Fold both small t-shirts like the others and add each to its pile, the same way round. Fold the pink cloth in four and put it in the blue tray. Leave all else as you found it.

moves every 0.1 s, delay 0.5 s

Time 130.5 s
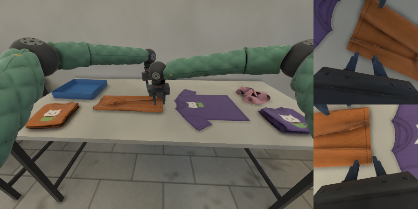C532 R502600405504597524599494508040e615523346 L493596438507599491401506484040e404523349

L500499499500501500500
hold
hold
R500499499
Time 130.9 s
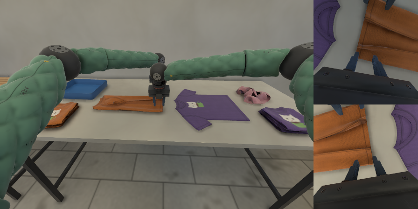C532 R502602405501598521600499498040e616525346 L501602439501599483400501501040e417528353

hold
R498499498 L498498499
hold
L498498498
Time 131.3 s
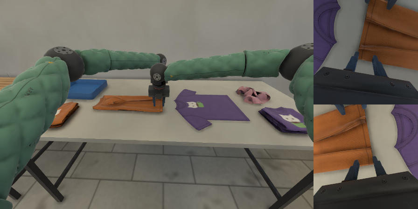C532 R502603405500598521600500497040e616525346 L503603439500598482400500503040e419529354

hold
hold
hold
hold
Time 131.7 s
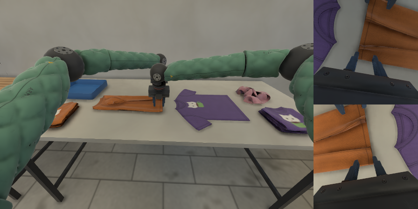C532 R501603405500598521600500497040e616525346 L502602439500598482400500503040e419529354

R500498499 L500499499 B500501500
R501498499 L501499499 B501502500
R502498498 L502498498 B501503500
R503499498 L503498498 B501504500
R504499497 L504498497 B502505500
R505498497 L505498497 B502505500
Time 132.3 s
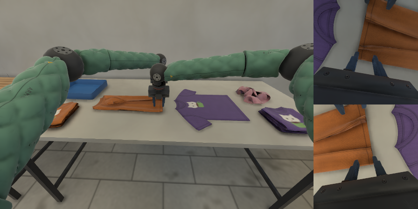C532 R501603405500598521600500497040e616525346 L502603439500598482400500503040e419529354

R506498498 L506499497 B502506500
R507499497 L507499496 B502508501
R507499496 L507498496 B503508501
R508498496 L507498496 B503509500
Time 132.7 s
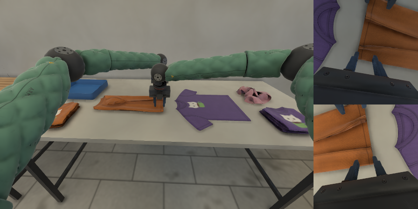C532 R503603405500598521600500497040e617525346 L504602439500598483400500503040e419529354

R510498497 L509498497e517506503 B503510500
R510499496 L510498496 B503511500
R510498495 L511498495 B504511500
R511498495 L511499495 B504512500
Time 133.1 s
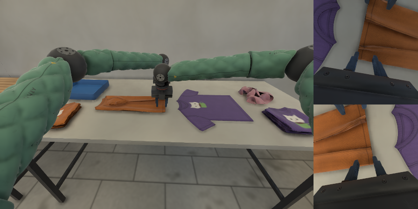C532 R506603404500598521600500497040e621526344 L507602437500598483400500503040e421529354

R512499496e507503497 L512499495 B504513501
R512499495 L512498495 B505513501
R512498495 L512498495 B505513500
R515499495 L514499495 B505515500
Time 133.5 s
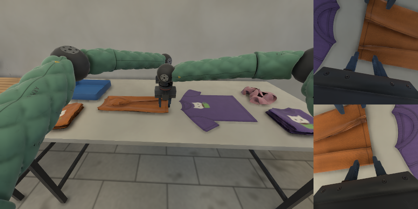C532 R511602402500598521600500497040e625526342 L512602436500598483400500503040e424528355

R514499495 L514499494 B504515501
R514498494 L514498494e520506502 B505515501
R514498494 L514498494 B505515500
R515498495 L515497495 B505515500
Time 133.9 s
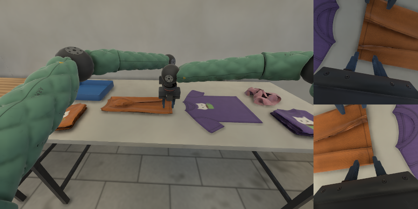C532 R517603401500598521600500497040e630526338 L518603435500598483400500503040e428529355

R515499495 L515499494 B505516501
R515498494 L515498494 B505516501
R515498494e510504493 L515498494 B506516500
R516498494e510502492 L516498494 B506517500
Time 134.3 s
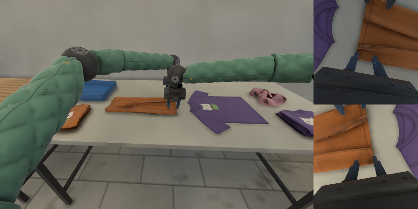C532 R523603399500598521600500497040e635527335 L523603433500598483400500503040e432529355

R515499495 L515499495 B505516501
R515498494 L515498494e522507501 B505516501
R515498494 L516498493 B505516500
R515499494 L516498494 B505516500
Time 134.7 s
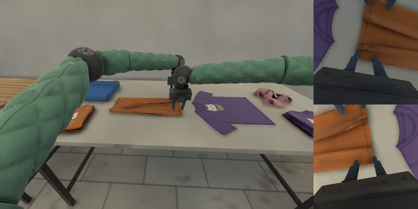C532 R530603397500598521600500497040e641528331 L530603431500598482400500503040e437529355

R515499494 L514499495 B505516500
R514498495 L513498495 B505515501
R514498495 L514498494 B505515501
R514498495 L513499495 B505515500
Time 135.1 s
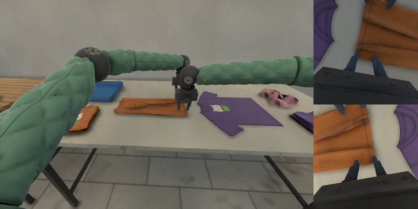C532 R537603395500598521600500497040e647528325 L538603428500598482400500503040e443529355

R513498495 L513499495e523507499 B505514500
R513499495 L514499494e523508499 B505514500
R512499495 L512498495e521510500 B504513500
R511498495 L511498495 B504512501
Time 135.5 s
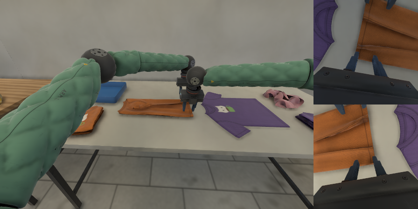C532 R544603393500598521600500497040e653530321 L545603427500598483400500503040e448530355

R511497496 L511497495 B504512501
R510498496 L510498496 B504511500
R510499496 L509499496 B504510500
R509499496 L508499496 B503510500
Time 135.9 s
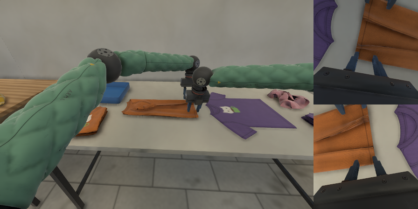C532 R550603391500598521600500497040e657531316 L551603425500598482400500503040e453530355

R508498496e503501496 L508499496 B503509500
R507497496 L507498496 B503508500
R506498497 L506498497 B502507501
R506500498 L505499497 B502506500
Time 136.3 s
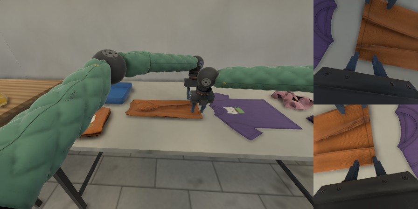C532 R555603390500598521600500497040e661532312 L556602424500598482400500503040e457531355

R505499498 L504498497 B502506500
R504498498 L504498497 B501505500
R502498498 L502498498 B501504500
R501498498 L502498497
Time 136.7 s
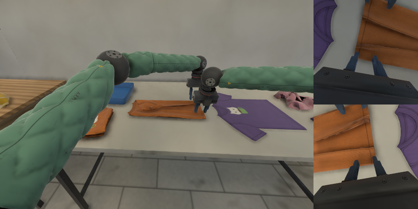C532 R558603389500598521600500498040e663532309 L559602423500598482400500503040e459532354

B501502500
R501499499
R500498499
L499498499
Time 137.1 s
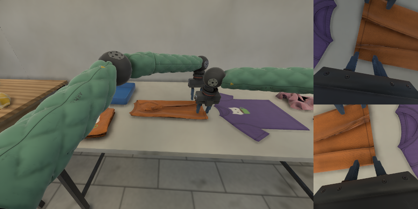C532 R561603388500598521600500497040e665532308 L561602422500598482400500503040e461532354

hold
hold
hold
R500500499 L499500498
